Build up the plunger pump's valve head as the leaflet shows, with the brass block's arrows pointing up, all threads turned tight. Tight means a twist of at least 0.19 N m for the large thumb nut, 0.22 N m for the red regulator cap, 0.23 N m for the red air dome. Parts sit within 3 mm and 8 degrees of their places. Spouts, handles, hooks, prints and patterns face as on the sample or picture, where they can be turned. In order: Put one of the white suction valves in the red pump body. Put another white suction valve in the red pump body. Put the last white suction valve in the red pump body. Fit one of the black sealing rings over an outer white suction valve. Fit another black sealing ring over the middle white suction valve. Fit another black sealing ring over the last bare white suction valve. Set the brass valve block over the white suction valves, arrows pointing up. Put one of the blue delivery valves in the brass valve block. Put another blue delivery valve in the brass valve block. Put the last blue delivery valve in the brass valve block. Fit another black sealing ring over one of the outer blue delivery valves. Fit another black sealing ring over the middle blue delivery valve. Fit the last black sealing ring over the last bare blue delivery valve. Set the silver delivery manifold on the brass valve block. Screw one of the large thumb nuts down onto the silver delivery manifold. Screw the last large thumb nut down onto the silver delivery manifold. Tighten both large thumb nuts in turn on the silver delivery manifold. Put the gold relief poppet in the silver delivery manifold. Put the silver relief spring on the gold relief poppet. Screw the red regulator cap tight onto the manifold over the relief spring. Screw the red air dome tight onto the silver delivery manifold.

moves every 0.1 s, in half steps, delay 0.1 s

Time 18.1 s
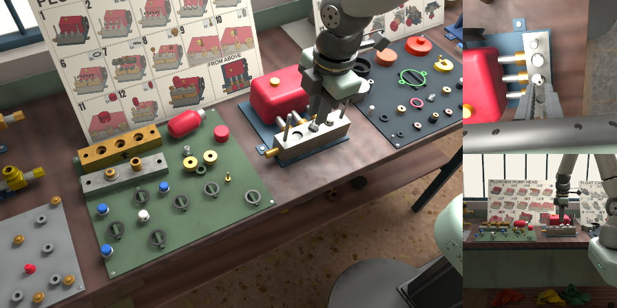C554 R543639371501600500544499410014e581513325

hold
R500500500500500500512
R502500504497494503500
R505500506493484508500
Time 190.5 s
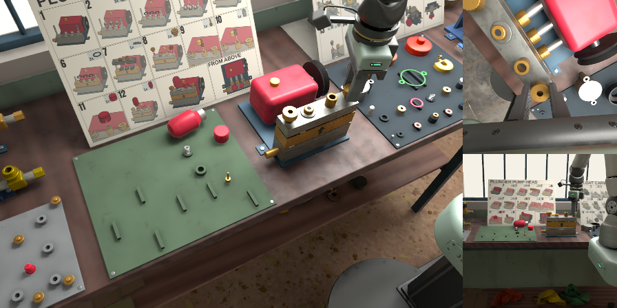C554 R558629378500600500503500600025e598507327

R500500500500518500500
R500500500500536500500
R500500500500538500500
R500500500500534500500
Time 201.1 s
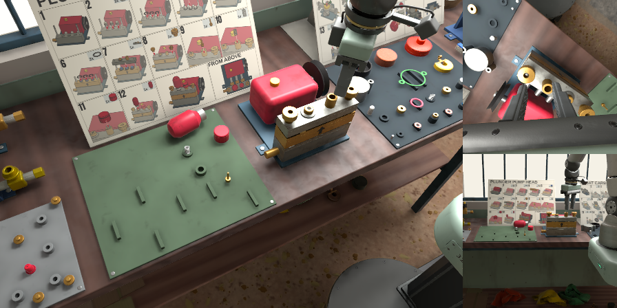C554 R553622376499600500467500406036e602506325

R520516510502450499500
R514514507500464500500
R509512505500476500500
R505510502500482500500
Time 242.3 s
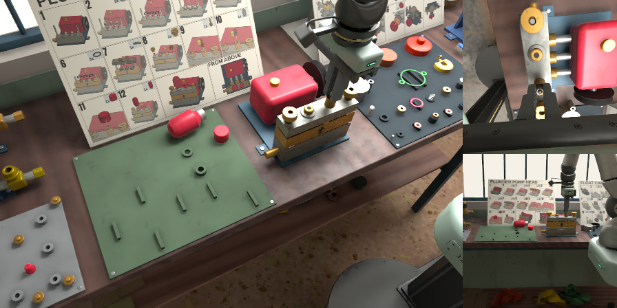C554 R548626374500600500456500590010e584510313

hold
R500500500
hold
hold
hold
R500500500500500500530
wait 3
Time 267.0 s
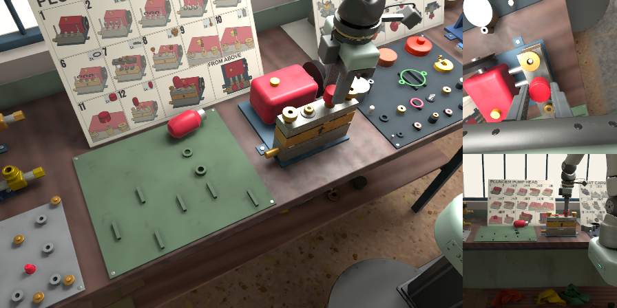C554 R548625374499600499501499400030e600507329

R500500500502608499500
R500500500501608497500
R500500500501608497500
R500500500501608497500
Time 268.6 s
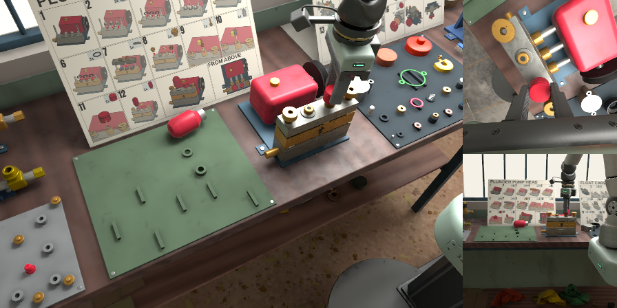C554 R548625374500600500506500600030e596507324

R500500500500554500500
R500500500500540500500
R500500500500522500500
hold
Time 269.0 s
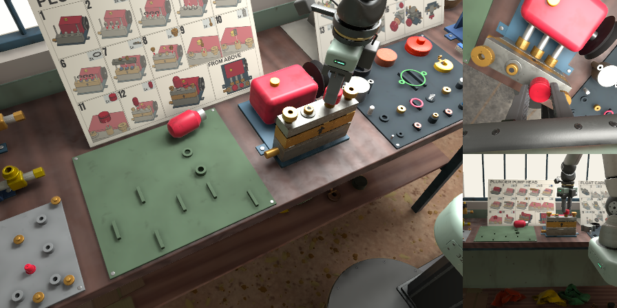C554 R548625374500600500550500587030e595507323

hold
R500500500500472500510
R500500500500440500500
R500500500500420500500
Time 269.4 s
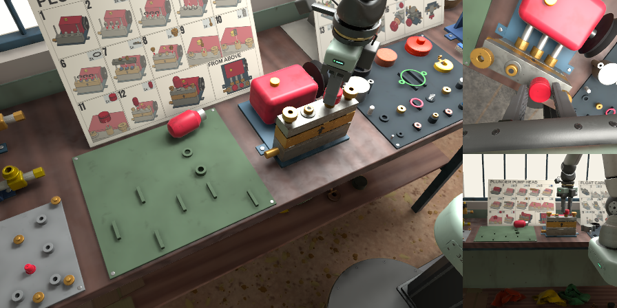C554 R548625374500600500537500593040e595507323

R500500500500406500500
R500500500500400500500
R500500500500398500500
R500500500500398500500
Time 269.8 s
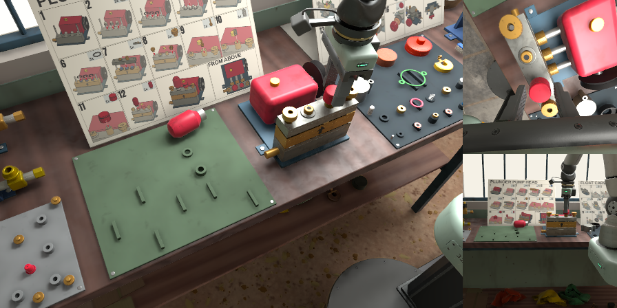C554 R548625374500600500466500594040e596507325

R500500500500398500500
R500500500499398498500
R500500500499400498500
R500500500500400500500
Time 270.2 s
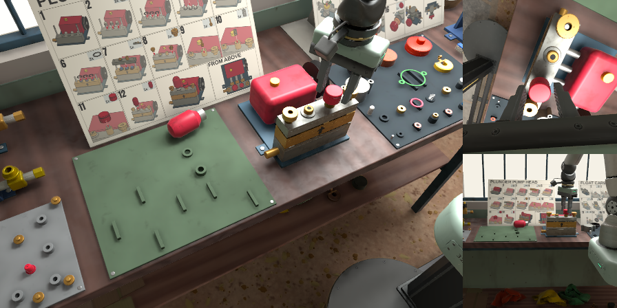C554 R548625374500600500409500542040e597507326

R500500500500398500500
R500500500500398500500
R500500500500398500500e511500510
R500500500500398500500
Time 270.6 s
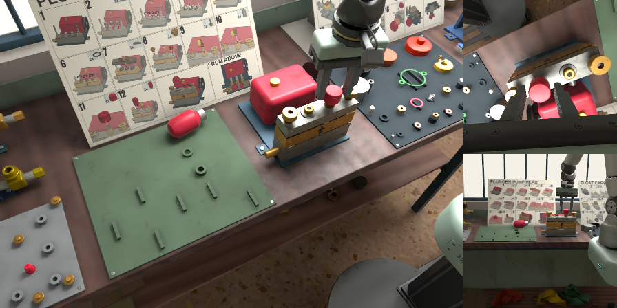C554 R548625374500600500406500466040e599507327

R501500502500400500500
R500500500500400500500
R500500500500398500500
R500500500500398500500
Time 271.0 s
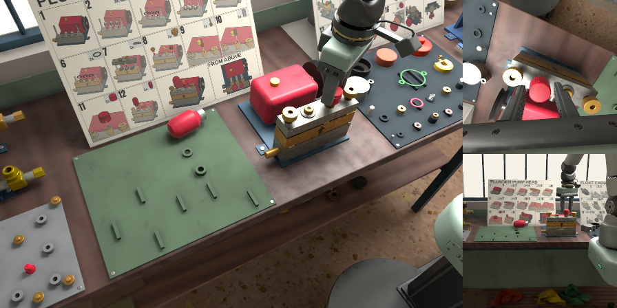C554 R548625374500600500457500410040e600507329

R500500500500398500500
R500500500500398500500
R500500500500398500500
R500500500500398500500
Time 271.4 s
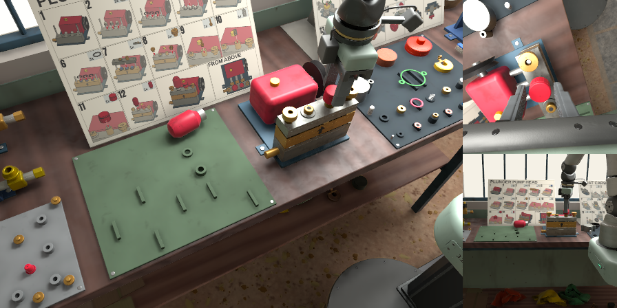C554 R548625374500600500534500406040e601507330

R500500500500400500500
R500500500500400500500
R500500500500398500500
R500500500500398500500e510500511
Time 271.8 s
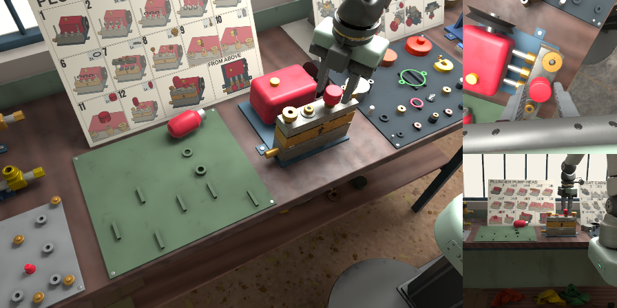C554 R548625374500600500586500448040e602507331

R500500500500402500500
R500500500500418500500
R500500500500440500500
R500500500500468500500
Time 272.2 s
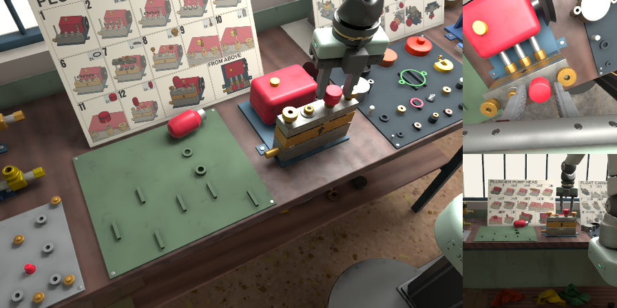C554 R548625374500600500597500523040e603507333

hold
hold
hold
R500500500501500502483
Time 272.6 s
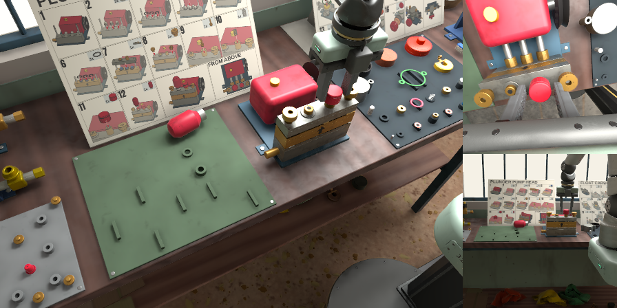C554 R548625374500600500595500532040e603507333

hold
hold
hold
R500500500500516500500
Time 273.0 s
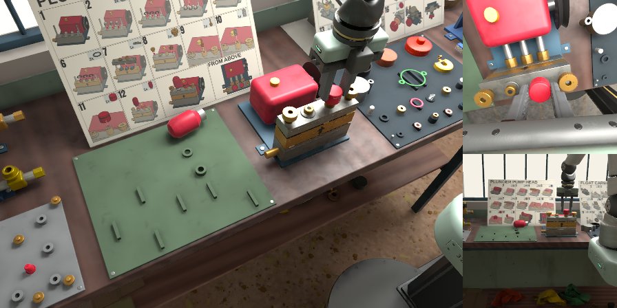C554 R548625374500600500595500532031e603507333

R500500500500542500500
R500500500500568500490
R500500500500588500500
R500500500500600500500
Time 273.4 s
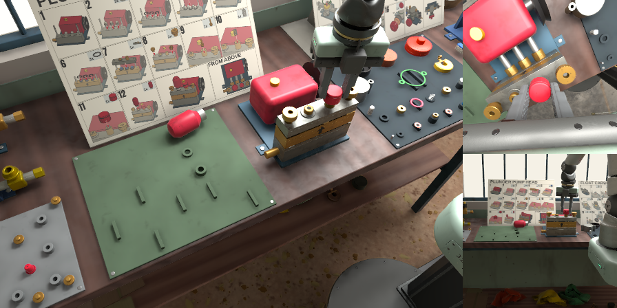C554 R548625374500600500600500493031e603507332

R500500500500602500500
R500500500500602500500
R500500500500602500500
R500500500500602500500
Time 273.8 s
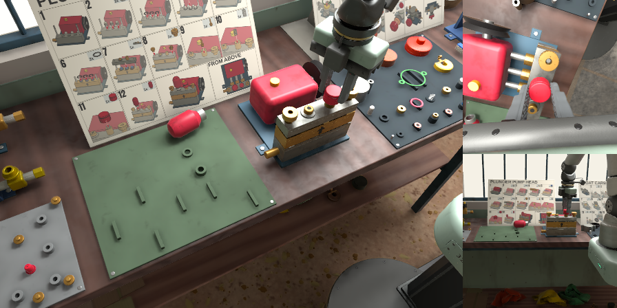C554 R548625374500600500566500425031e601507331

R500500500500602500500
R500500500500602500500
R500500500500602500500
R500500500502602499500e499500498
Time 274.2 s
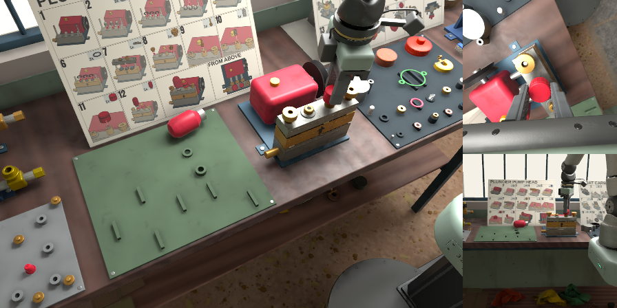C554 R548625374500600499493499400031e600507329

R500500500502600499500
R500500500502600499500
R500500500502602499500
R500500500502602499500
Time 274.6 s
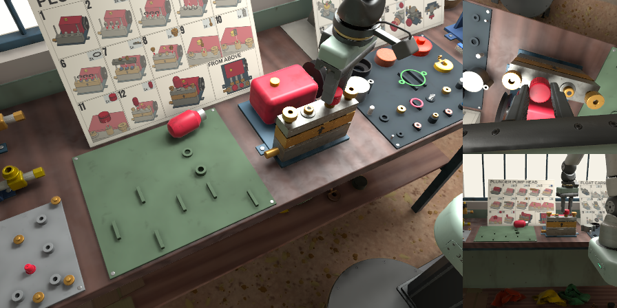C554 R548625374500600499425499434031e599507328

R500500500502602499500
R500500500502602499500
R500500500502602499500
R500500500501602497500
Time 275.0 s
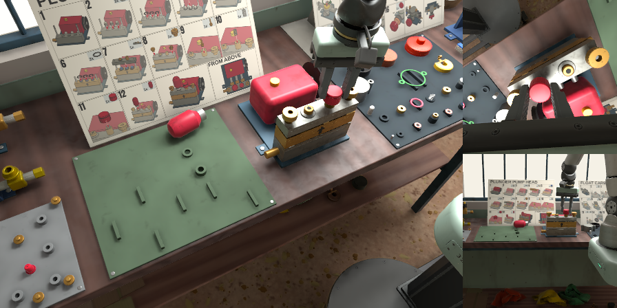C554 R548625374499600500401499517031e598507326

R500500500501602497500
R500500500501602497500
R500500500499604498500
R500500500499598498500
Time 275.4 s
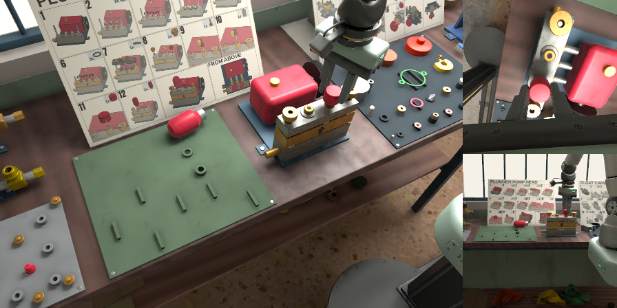C554 R548625374500600500440500580031e596507325

R500500500500582500500e498500501
R500500500500566500500
R500500500500552500500
R500500500500536500500
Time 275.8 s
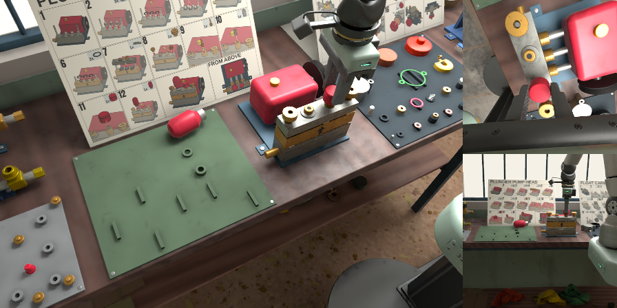C554 R548625374500600500483500599031e596507324

R500500500500522500500
hold
hold
R500500500500506500522
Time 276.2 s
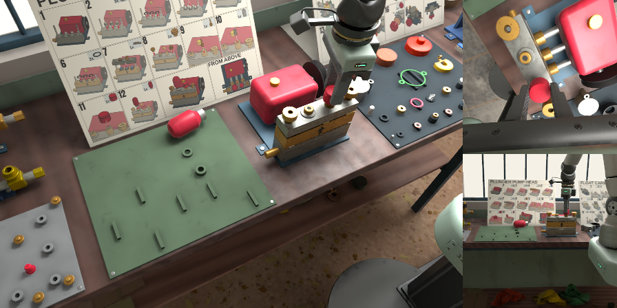C554 R548625374500600500490500599030e596507324

hold
hold
hold
R500498500
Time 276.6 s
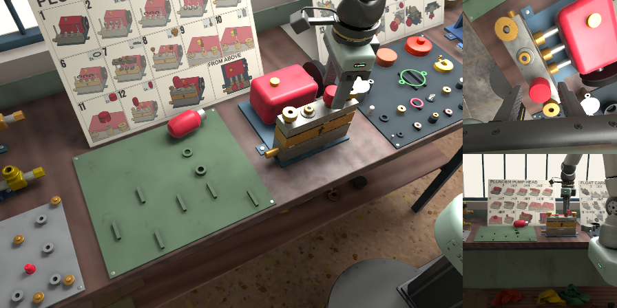C554 R548625374500600500492500600052e596507324

R500490500
R498478501
R478470501501498497500
R454470501503494497500
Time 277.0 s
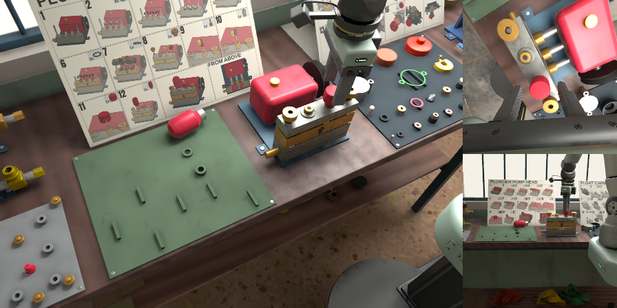C554 R546621374501600500492500600052e597507323

R429486500506488493500
R412502501508484488500
R403512501509480485500
R403518501509478485500
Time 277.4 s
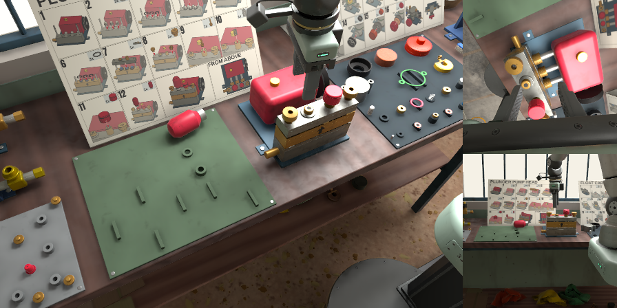C554 R528620374509599506480496598052e583512324

R406522502509478485500
R406524502508476483500
R406524502508476483500e418560509
R406524502508478483500
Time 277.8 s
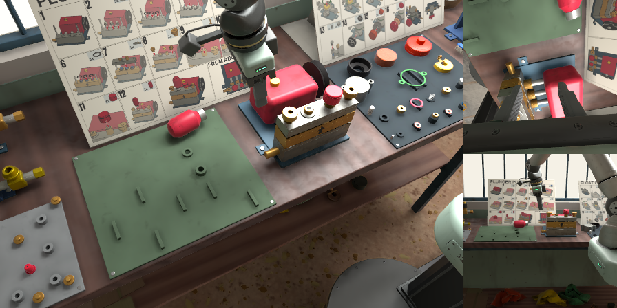C554 R507625374520597515462494592052e563524326

R409524503505478482500
R408526501505478482500
R409526503506480484500
R413526503505482487500
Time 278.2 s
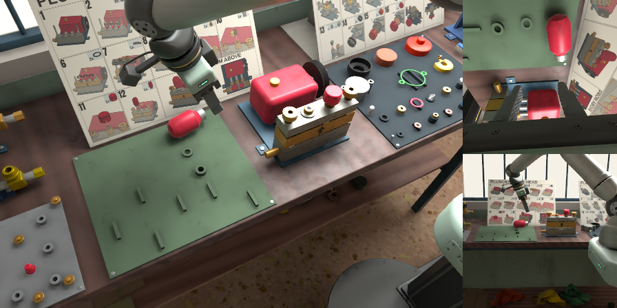C554 R489630375529593521448497585052e549537327

R427526503502488490500
R441526505501492493500
R461522507502494495500
R480518505
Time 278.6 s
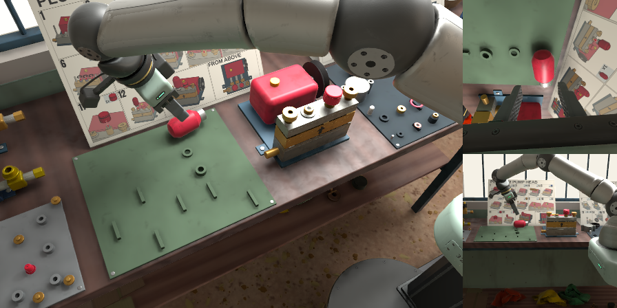C554 R473636375535590526440500580052e535561329

hold
hold
hold
hold
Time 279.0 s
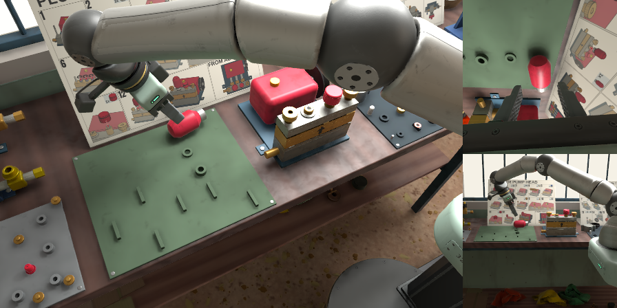C554 R472637376535590526440500580052e534563330

R504514505
R511530510
R517542514
R517546514498498501500
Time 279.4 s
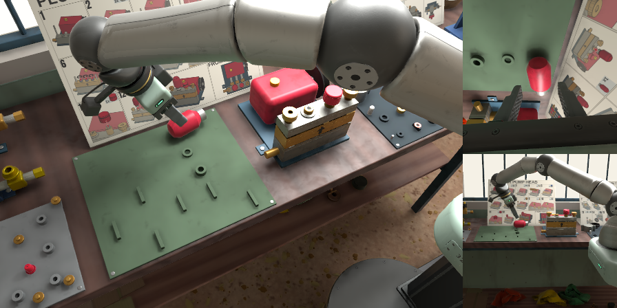C554 R474642377535590526440500580052e534563330

R517546512
R514538511500500500500
R510528508
R507518506
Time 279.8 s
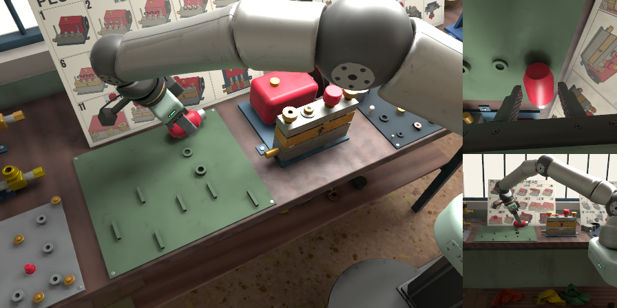C554 R478652380535590526440500580052e534564331

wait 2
R500500500
hold
R500500500500500500485
hold
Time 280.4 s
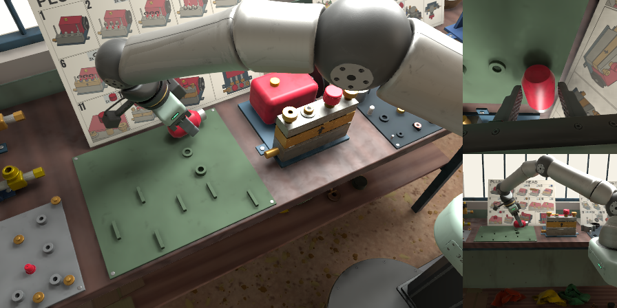C554 R478653380535590526440500580052e534564331

hold
hold
R500500500500500500491
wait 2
R497488497
R500472496499496498500
R518454492495478489500e516460497
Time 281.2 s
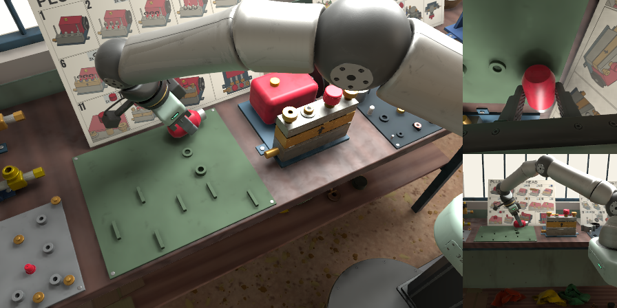C554 R478651380535590526439500580043e534563331

R539444489490456478500
R552442489484440470500
R559446488478430462500
R559450488475426456500
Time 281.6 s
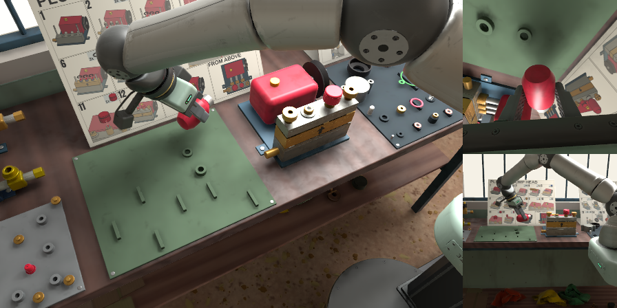C554 R487640378540586532416520551043e541549329

R554454488475426454500
R550458490472428454500
R551460492471432452500e527466505
R549460493468434449500
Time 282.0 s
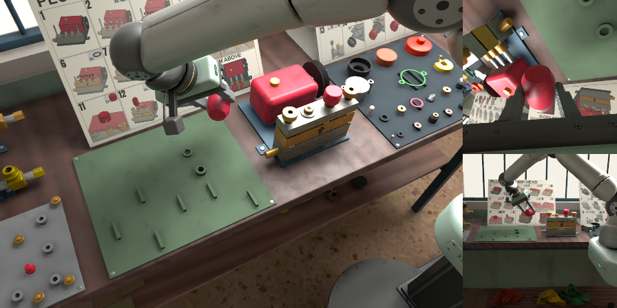C554 R498631376547579539414551501043e545542327

R549460493467434447500
R549462491464436446500
R549462491464440446500
R549462491463442444500
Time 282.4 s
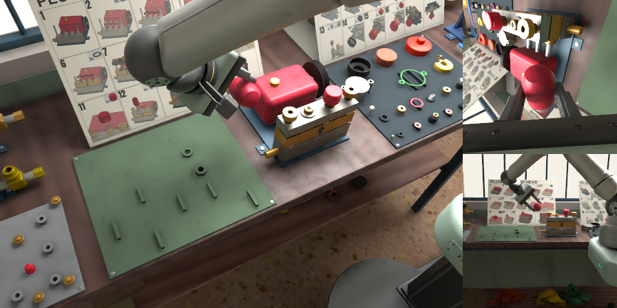C554 R510621374556568547460572443043e553533328

R550462490462444441500
R552464489459448440500
R557464489457450441500
R563468488457452441500e534474506
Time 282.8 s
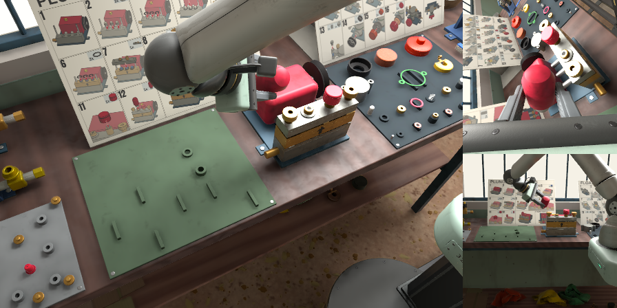C554 R522613372563557553520554418043e559527328

R564476486459456440500
R556498487464464446500
R545518488469474457500
R526526495480484472500
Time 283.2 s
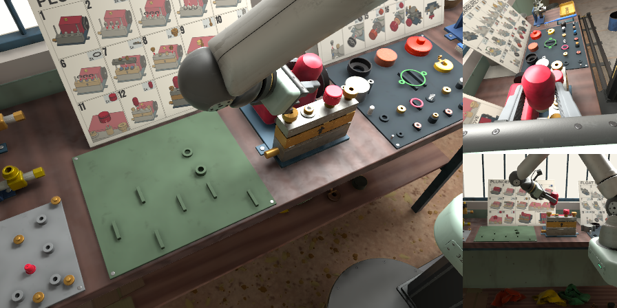C554 R535611369567546559561512421043e563524329

R511524499490492487500
R502514499496498495500
R500502500499500498500
hold
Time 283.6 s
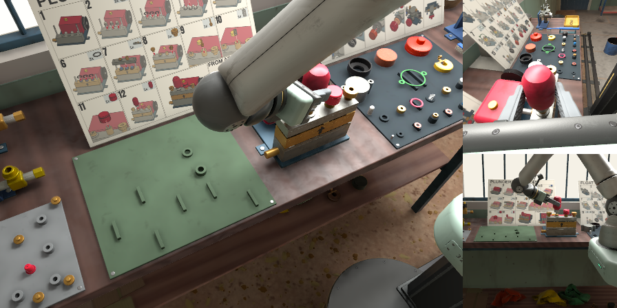C554 R537615369568544559566500424043e562526330

hold
R500500500
R500502500
R500506500503500501500
R500508500
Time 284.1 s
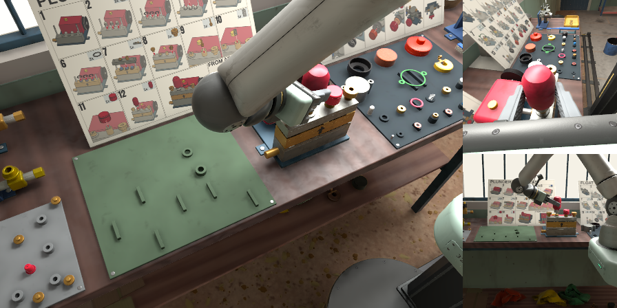C554 R537615369568543559566500424043e561526330

R500508500
R500508500
R500508500
R500508500
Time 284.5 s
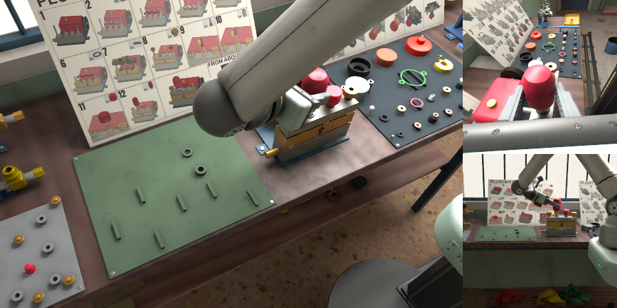C554 R537617369568543559566501425043e560527330

R500506500
R497508499
R497508499
hold
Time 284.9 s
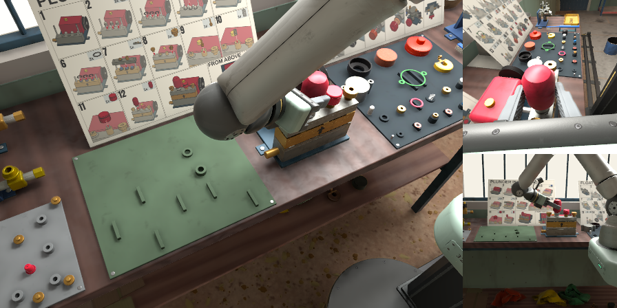C554 R538619369568543559565500424043e559528330

R498500501500500500500
R497500499
hold
hold
hold
hold
R500500500
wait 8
R500500500500500500517
hold
hold
